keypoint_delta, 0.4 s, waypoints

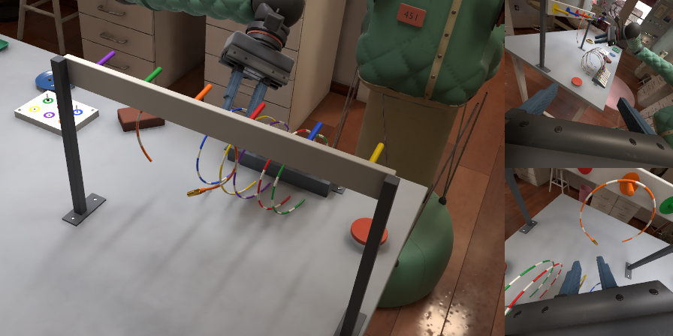R 16 514 783, -28 61 -74, -91 -42 -1, 30. L 526 472 678, -91 36 21, 15 -18 97, 110. Camera 1494, 5 62 78, 100 -8 0

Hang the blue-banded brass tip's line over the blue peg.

R457503594591504517590523484 L499500500500500501500500501
